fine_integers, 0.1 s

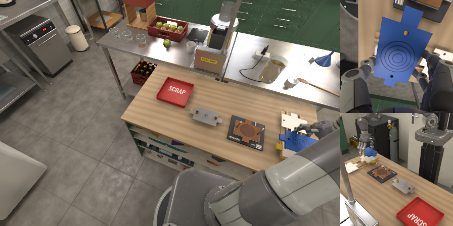R 474 -421 993, -1 0 -100, 100 9 -1, 138, tips 0 -66 179, 30 70 179, 0 96 176, -30 55 178. Base. Camera 8 174 1729, 53 14 -83, 26 -97 0
47439,-42071,99252,-21141,-23081,75,13847,0,-6607,17918,3034,6971,17899,0,9570,17646,-3034,5524,17800,0,0,0

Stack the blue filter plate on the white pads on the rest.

46626,-44653,96912,-21173,-23102,105,12398,0,-3952,17909,3034,5067,18022,0,9607,17628,-3034,3704,17670,-13,0,-3
